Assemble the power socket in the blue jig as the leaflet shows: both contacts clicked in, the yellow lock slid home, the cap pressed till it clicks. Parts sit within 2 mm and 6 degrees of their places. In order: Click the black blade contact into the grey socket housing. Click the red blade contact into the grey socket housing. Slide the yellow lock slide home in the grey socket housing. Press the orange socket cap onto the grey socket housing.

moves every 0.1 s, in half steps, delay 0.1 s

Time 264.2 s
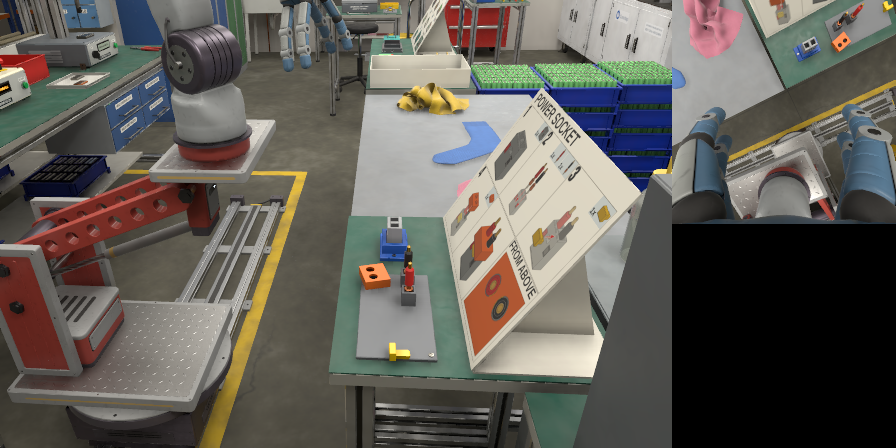C529 R489548499520598491452502412126t518426647i518574647m482574647r482426647e401455553

hold
R500502500
R501512499e501512501
R503524500e504526504
R503536500e504540507
R500542500e506546508
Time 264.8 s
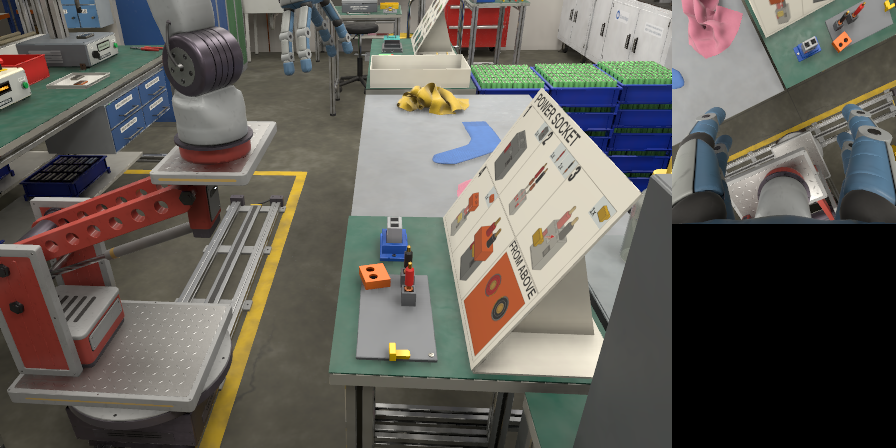C529 R489551499520598491452502412126t518426647i518574647m482574647r482426647e402457553

R500500500e499510504
Re497482497
hold
hold
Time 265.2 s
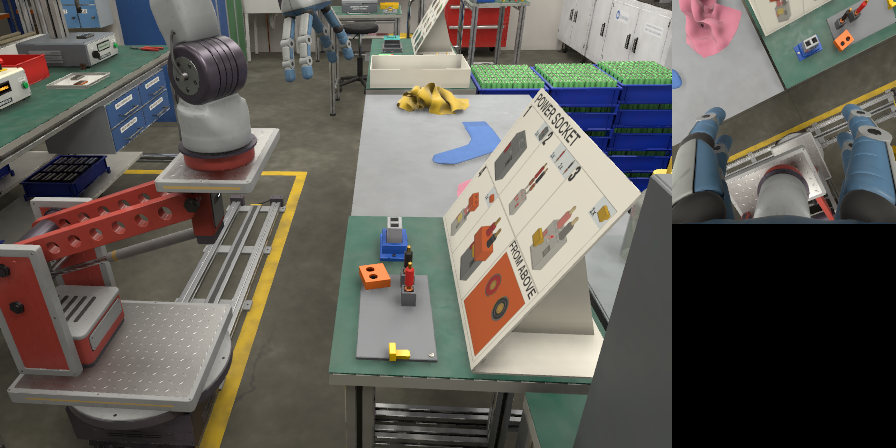C529 R489551499521597491452502412126t518426647i518574647m482574647r482426647e401460554

hold
R503500500
R518500498499506499500t500504500i500496500m500496500r500504500
R535500495497512497500t500507500i500493500m500493500r500507500
